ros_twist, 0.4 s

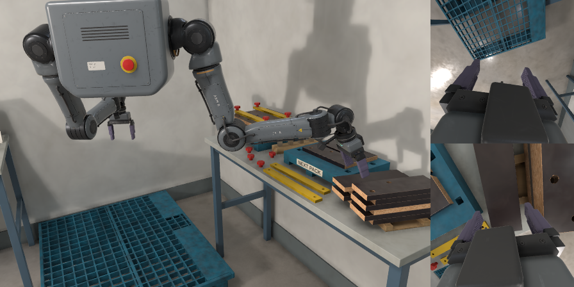R 64 -772 990, 8 -37 -93, -98 -21 0, 94. L 525 214 977, 0 0 -100, 0 -100 0, 94. Base. Camera -1071 -361 1501, 94 7 -34, 6 -100 -5

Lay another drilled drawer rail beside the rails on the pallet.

right_twist: {linear: {x: 0.001, y: -0.018, z: -0.007}, angular: {x: 0.03, y: 0.00, z: 0.00}}
right_gripper: {position: 0.094}
left_twist: {linear: {x: 0.000, y: 0.000, z: 0.000}, angular: {x: 0.00, y: 0.00, z: 0.00}}
left_gripper: {position: 0.094}
cmd_vel: {linear: {x: 0.000, y: 0.000}, angular: {z: 0.000}}
